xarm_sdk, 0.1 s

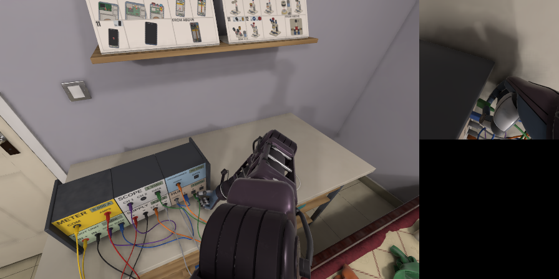R 305 -433 838, 92 39 -6, -7 0 -100, 1, tips 16 28 91, 16 45 92, 6 38 53, -8 35 47, -18 35 43. Base. Head -66 39. Camera 84 -82 1502, 31 -71 -63, -92 -40 0
arm.set_servo_cartesian([304.6, -433.4, 837.8, -93.7, 1.9, -66.9])
arm.set_gripper_position(9)
arm.move_thumb(16.0, 28.2, 90.7)
arm.move_index(15.7, 45.2, 92.1)
arm.move_middle(5.7, 38.1, 52.9)
arm.move_ring(-8.3, 35.3, 47.2)
arm.move_little(-18.4, 34.5, 42.7)
base.move(0.0, 0.0, 0.0)
head.move(-66.4, 39.0)

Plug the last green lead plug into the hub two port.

arm.set_servo_cartesian([308.1, -435.8, 838.5, -93.5, 1.9, -66.8])
arm.set_gripper_position(0)
arm.move_thumb(19.0, 46.7, 79.3)
arm.move_index(19.4, 28.2, 79.1)
arm.move_middle(5.7, 38.2, 52.9)
arm.move_ring(-8.4, 34.6, 47.7)
arm.move_little(-18.1, 34.6, 42.6)
base.move(-0.1, -0.1, 0.0)
